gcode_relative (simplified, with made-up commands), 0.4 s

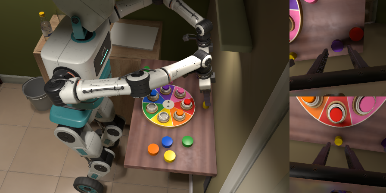R 626 36 61, 25 3 -97, -11 99 0, 49. L 582 235 60, 12 2 -99, -12 99 0, 66. Base. Camera 527 -854 1094, -14 62 -77, 97 22 0

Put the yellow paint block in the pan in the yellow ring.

T1 G91 G1 X-0.6 Y0.4 Z-3.4
T2 G91 G1 X0.7 Y0.6 Z-0.5
